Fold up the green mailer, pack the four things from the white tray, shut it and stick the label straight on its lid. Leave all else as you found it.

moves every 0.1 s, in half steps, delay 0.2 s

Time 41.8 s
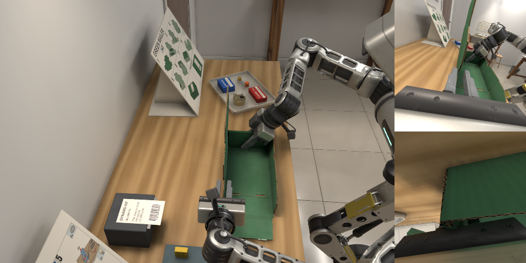C540 R532704473446583513489508401024e589651533 L510680405511518598599500489016e573682337

R499512499506504506497 L452540488459472498497
R499500499503504506500 L454540489458472499500
R499494496499502504497 L459540492459472498497
R499496496491502505500 L484542518466476499500
R499500496484502507500 L509546544476482498497
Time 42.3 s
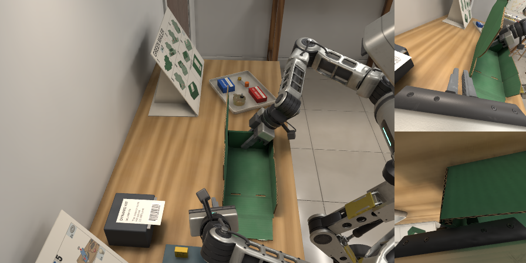C540 R532703473446583513488508401018e589651532 L498689400490551585599498513004e572675335

R500502497487502504500 L527542554486488500500
L530534552493494498500
L522520532
L508508511
hold
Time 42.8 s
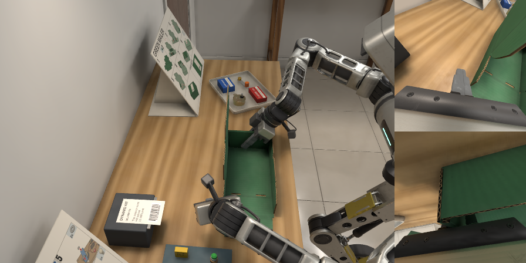C540 R531703472444582507487500401018e591652535 L502699411481564574597500525000e573676334

hold
R500504503500500500482 L513498499500498500500
R500506503500498500500 L528498498499496501500
R500508503 L545502495493496498500
R500508503 L555504494489494497500
